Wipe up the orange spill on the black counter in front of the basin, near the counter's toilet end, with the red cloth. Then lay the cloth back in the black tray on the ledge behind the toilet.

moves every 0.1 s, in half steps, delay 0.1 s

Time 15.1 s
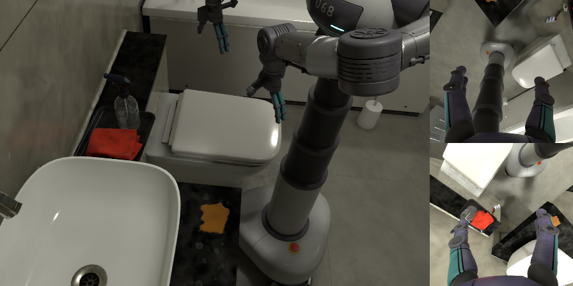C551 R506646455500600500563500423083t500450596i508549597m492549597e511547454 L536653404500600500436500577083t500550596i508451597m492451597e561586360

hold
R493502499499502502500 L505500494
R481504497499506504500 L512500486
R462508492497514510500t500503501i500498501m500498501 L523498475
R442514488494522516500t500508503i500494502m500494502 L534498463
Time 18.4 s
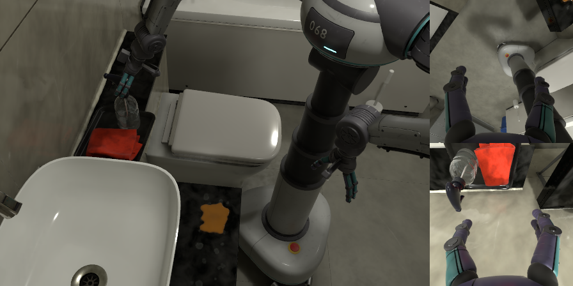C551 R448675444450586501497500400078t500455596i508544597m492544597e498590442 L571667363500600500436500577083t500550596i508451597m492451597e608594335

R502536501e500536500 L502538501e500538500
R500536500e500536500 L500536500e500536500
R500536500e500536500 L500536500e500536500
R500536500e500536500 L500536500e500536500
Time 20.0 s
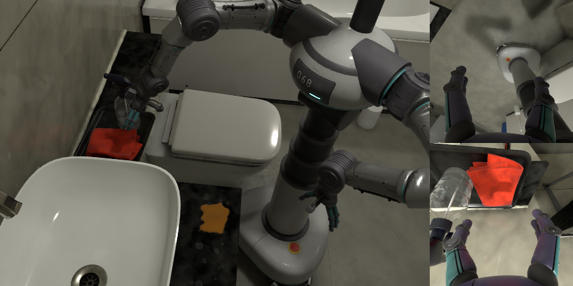C551 R448708444450586501497500400078t500455596i508544597m492544597e498622442 L571700363500600500436500577083t500550596i508451597m492451597e608627335

R500538500e502538501 L502538501e502540501
R502544501e500544500 L502544501e500544500
R502544501e500542500 L500542500e500544500
R500540500e500540500 L500538500e500540500
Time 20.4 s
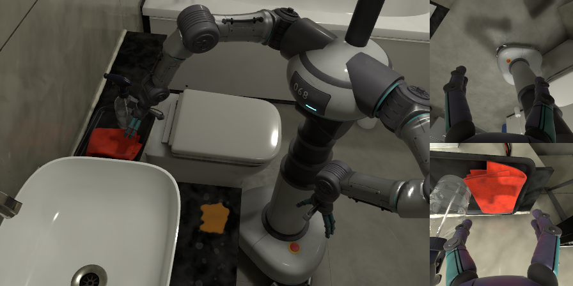C551 R448717444450586501497500400078t500455596i508544597m492544597e498630442 L571709364500600500436500577083t500550596i508451597m492451597e608635335

R500534500e500536500 L500536500e500538500
R500528500e502530501 L500530500e502534501
R500522500e502524501 L500522500e504526501
R502512501 L500512500e502514501
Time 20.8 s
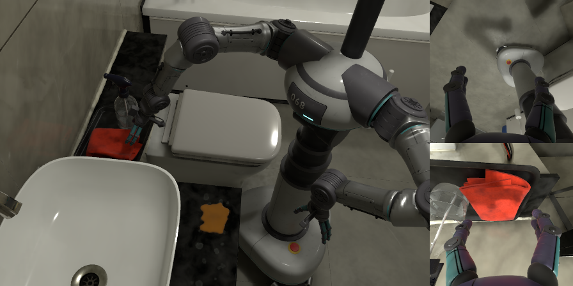C551 R448724444450586501497500400078t500455596i508544597m492544597e498638442 L571717363500600500436500577083t500550596i508451597m492451597e608644335

Le499508502
hold
R500502500
hold
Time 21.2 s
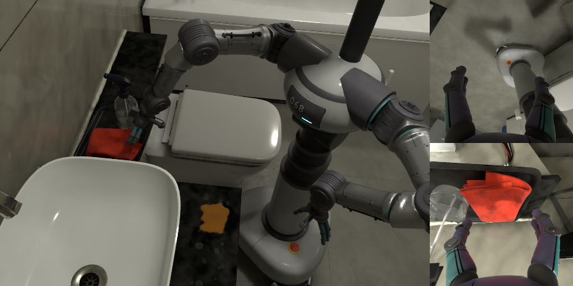C551 R448725444450586501497500400078t500455596i508544597m492544597e498640443 L571717363500600500436500577083t500550596i508451597m492451597e609646335

hold
R485514503
R468530507
R456546512
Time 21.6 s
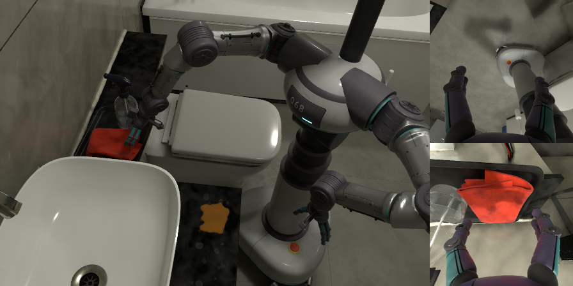C551 R446727445450586501497500400078t500455596i508544597m492544597e497641443 L571717363500600500436500577083t500550596i508451597m492451597e609646335

R450552513
R460548513
R475538508
R487532502
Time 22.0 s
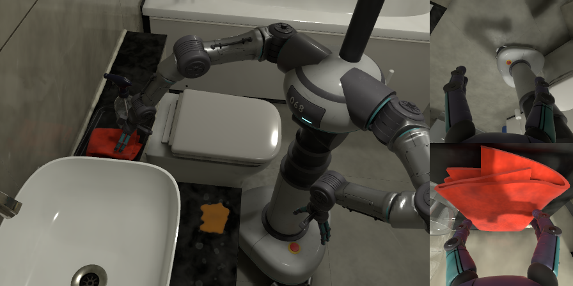C551 R437737447450587501497500400078t500455596i508544597m492544597e494656449 L571717363500600500436500577083t500550596i508451597m492451597e609646335

R494532500
R497532500
R497528500
R499516502
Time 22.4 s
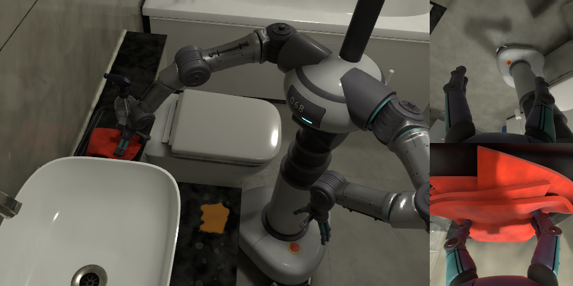C551 R435744448450586501497500400078t500455596i508544597m492544597e494665451 L571717363500600500436500577083t500550596i508451597m492451597e609646335

Rt500499500
hold
hold
hold
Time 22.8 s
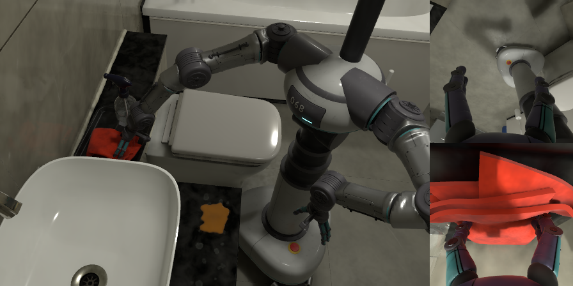C551 R435745448449586501497499400078t500455596i508545597m492544597e494667452 L571717363500600500436500577083t500550596i508451597m492451597e609646335

R500506500
R500508500
R502508501t500498500
hold
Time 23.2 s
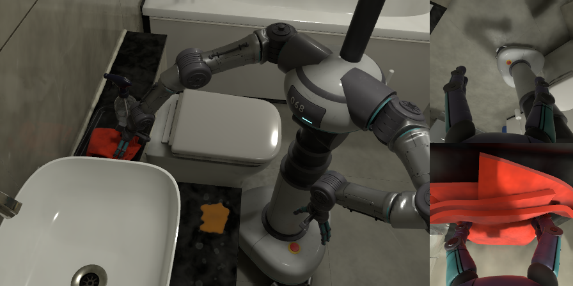C551 R435745448449586501497499400078t500455596i508545597m492544597e494667452 L571717363500600500436500577083t500550596i508451597m492451597e609646335

hold
R502508501t500498499i500499500
hold
hold
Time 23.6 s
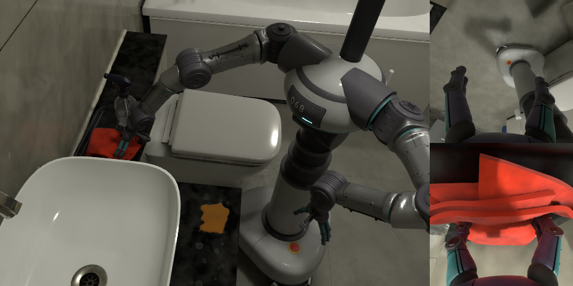C551 R435745448449586501497499400078t500455596i508545596m492544597e494667452 L571717363500600500436500577083t500550596i508451597m492451597e609646335

Ri500499501
R502508501
hold
Ri500498501m500501499
